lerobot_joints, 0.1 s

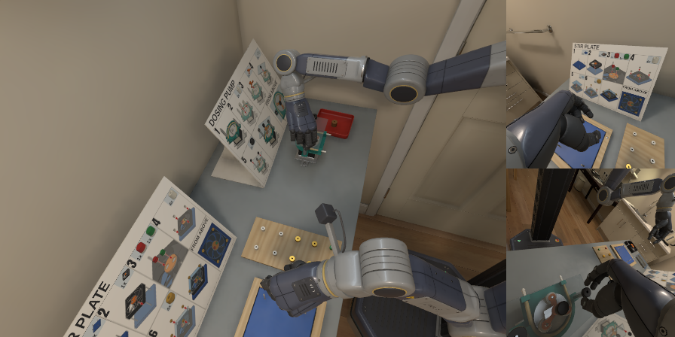R joints 3 67 -11 20 40 -109 -124, 569 -146 933, 0 0 -100, -63 78 0, 21, tips 15 29 125, 24 65 125, 6 65 125, -10 41 65, -21 39 59. L joints 5 14 8 118 -4 -86 44, 497 284 1018, 37 -31 -88, -64 -77 0, 15, tips 15 -26 124, 15 -68 125, 6 -43 74, -10 -40 66, -21 -39 59. Torso joints 654. Base. Camera 422 451 1635, 30 -51 -81, -92 -38 -9
{"right_j1.pos": 3.5, "right_j2.pos": 67.2, "right_j3.pos": -11.4, "right_j4.pos": 19.7, "right_j5.pos": 40.2, "right_j6.pos": -109.0, "right_j7.pos": -124.2, "right_grip.pos": 22, "right_thumb_x.pos": 15.2, "right_thumb_y.pos": 28.6, "right_thumb_z.pos": 124.7, "right_index_x.pos": 24.2, "right_index_y.pos": 64.8, "right_index_z.pos": 125.2, "right_middle_x.pos": 6.4, "right_middle_y.pos": 65.1, "right_middle_z.pos": 125.3, "right_ring_x.pos": -10.2, "right_ring_y.pos": 40.6, "right_ring_z.pos": 65.4, "right_little_x.pos": -21.4, "right_little_y.pos": 39.4, "right_little_z.pos": 59.2, "left_j1.pos": 5.3, "left_j2.pos": 13.7, "left_j3.pos": 8.5, "left_j4.pos": 118.2, "left_j5.pos": -4.4, "left_j6.pos": -86.1, "left_j7.pos": 44.0, "left_grip.pos": 16, "left_thumb_x.pos": 14.7, "left_thumb_y.pos": -25.5, "left_thumb_z.pos": 124.4, "left_index_x.pos": 14.9, "left_index_y.pos": -68.3, "left_index_z.pos": 125.0, "left_middle_x.pos": 6.3, "left_middle_y.pos": -43.0, "left_middle_z.pos": 74.0, "left_ring_x.pos": -10.2, "left_ring_y.pos": -40.1, "left_ring_z.pos": 65.9, "left_little_x.pos": -21.2, "left_little_y.pos": -39.1, "left_little_z.pos": 59.3, "t1.pos": 654.3, "forward.pos": 0.0, "left.pos": 0.0, "turn_left.pos": 0.0}

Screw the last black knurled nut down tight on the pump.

{"right_j1.pos": 3.4, "right_j2.pos": 67.4, "right_j3.pos": -11.4, "right_j4.pos": 19.3, "right_j5.pos": 40.2, "right_j6.pos": -108.8, "right_j7.pos": -124.4, "right_grip.pos": 14, "right_thumb_x.pos": 15.2, "right_thumb_y.pos": 34.6, "right_thumb_z.pos": 124.7, "right_index_x.pos": 24.2, "right_index_y.pos": 60.8, "right_index_z.pos": 125.2, "right_middle_x.pos": 6.4, "right_middle_y.pos": 60.1, "right_middle_z.pos": 125.3, "right_ring_x.pos": -10.3, "right_ring_y.pos": 40.3, "right_ring_z.pos": 65.3, "right_little_x.pos": -21.5, "right_little_y.pos": 38.7, "right_little_z.pos": 59.7, "left_j1.pos": 5.3, "left_j2.pos": 13.7, "left_j3.pos": 8.5, "left_j4.pos": 118.1, "left_j5.pos": -4.4, "left_j6.pos": -86.0, "left_j7.pos": 44.0, "left_grip.pos": 16, "left_thumb_x.pos": 14.6, "left_thumb_y.pos": -25.3, "left_thumb_z.pos": 124.4, "left_index_x.pos": 14.7, "left_index_y.pos": -67.0, "left_index_z.pos": 124.9, "left_middle_x.pos": 6.3, "left_middle_y.pos": -43.2, "left_middle_z.pos": 74.3, "left_ring_x.pos": -10.3, "left_ring_y.pos": -40.1, "left_ring_z.pos": 65.7, "left_little_x.pos": -21.6, "left_little_y.pos": -38.9, "left_little_z.pos": 59.4, "t1.pos": 654.3, "forward.pos": -0.1, "left.pos": 0.0, "turn_left.pos": 0.0}
